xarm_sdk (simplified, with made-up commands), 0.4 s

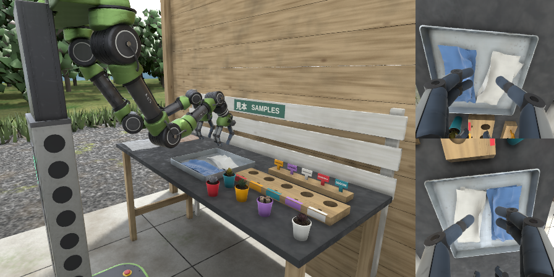R 640 -86 954, -5 0 -100, -100 0 5, 37, tips 0 -27 145, 12 26 147, -12 27 147. L 649 87 955, 1 0 -100, 100 -1 1, 39, tips 0 28 146, 12 -28 147, -12 -28 146. Base. Camera -211 -1118 1320, 57 78 -25, 81 -59 -1
right.set_servo_cartesian([640.2, -86.1, 954.4, 177.3, 0.2, -90.1])
right.set_gripper_position(247)
right.move_thumb(0.0, -27.2, 145.1)
right.move_index(11.5, 26.4, 146.8)
right.move_middle(-11.5, 26.7, 146.7)
left.set_servo_cartesian([648.6, 87.4, 954.8, 179.2, -0.1, 89.5])
left.set_gripper_position(263)
left.move_thumb(0.0, 28.3, 145.8)
left.move_index(11.5, -27.6, 146.9)
left.move_middle(-11.5, -28.1, 146.4)
base.move(0.0, 0.0, 0.0)

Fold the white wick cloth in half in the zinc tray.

right.set_servo_cartesian([642.5, -81.8, 913.9, 171.7, 0.2, -91.0])
right.set_gripper_position(54)
right.move_thumb(0.0, -13.8, 140.9)
right.move_index(11.5, 14.6, 143.5)
right.move_middle(-11.5, 16.0, 144.2)
left.set_servo_cartesian([667.5, 83.5, 912.5, 177.2, 0.0, 88.7])
left.set_gripper_position(45)
left.move_thumb(0.0, 12.8, 140.7)
left.move_index(11.5, -14.9, 143.2)
left.move_middle(-11.5, -16.3, 143.7)
base.move(0.0, 0.1, 0.0)
